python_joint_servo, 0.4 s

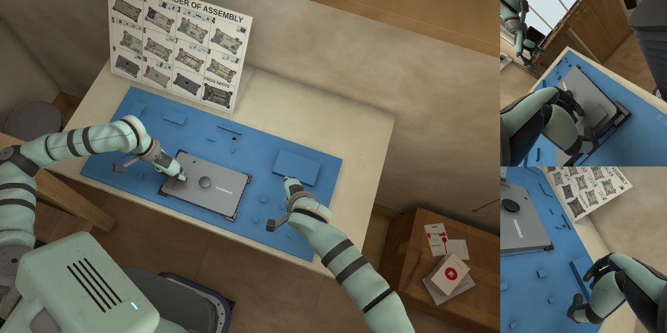R joints 101 90 -88 125 93 -56 56, 492 -228 96, 0 0 -100, 91 42 0, 14, tips 14 21 90, 14 58 92, 5 37 63. L joints 63 54 -44 111 118 -84 -3, 450 90 29, -1 0 -100, -1 100 0, 10, tips 14 -23 91, 14 -56 91, 6 -36 62. Torso joints 194. Base. Camera 197 -206 996, 35 10 -93, 36 -93 3
right.servo_j([1.770, 1.571, -1.534, 2.185, 1.616, -0.976, 0.978])
right.gripper.move(0.014)
right.move_thumb(0.014, 0.021, 0.090)
right.move_index(0.014, 0.058, 0.092)
right.move_middle(0.005, 0.037, 0.063)
left.servo_j([1.106, 0.948, -0.769, 1.943, 2.052, -1.458, -0.058])
left.gripper.move(0.010)
left.move_thumb(0.014, -0.023, 0.091)
left.move_index(0.014, -0.056, 0.091)
left.move_middle(0.006, -0.036, 0.062)
torso.move(0.194)
base.move(0.000, 0.000, 0.000)

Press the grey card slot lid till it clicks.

right.move_thumb(0.014, 0.020, 0.090)
right.move_index(0.014, 0.058, 0.091)
right.move_middle(0.005, 0.037, 0.062)
left.servo_j([1.101, 0.939, -0.772, 1.933, 2.042, -1.455, -0.067])
left.gripper.move(0.005)
left.move_thumb(0.014, -0.026, 0.091)
left.move_index(0.014, -0.052, 0.091)
